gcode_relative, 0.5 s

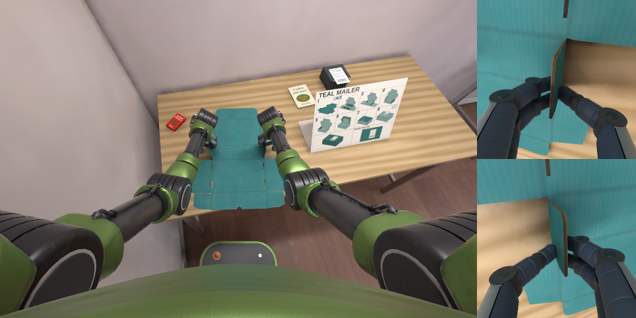R 611 -127 837, 10 26 -96, -6 97 26, 0, tips 0 -7 145, 12 9 147, -12 9 146. L 603 133 836, 12 -25 -96, 0 97 -25, 0, tips 0 9 144, 12 -7 146, -12 -7 146. Base. Head 0 64. Camera 79 -2 1748, 44 0 -90, 0 -100 0

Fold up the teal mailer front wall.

T1 G91 G1 X3.4 Y0.5 Z-2.4 A0.0 B0.2 C0.0 S0.0
T2 G91 G1 X3.3 Y0.4 Z-2.5 A0.0 B0.2 C0.0 S0.3
M100 (base) 3.1 0.3 0.0
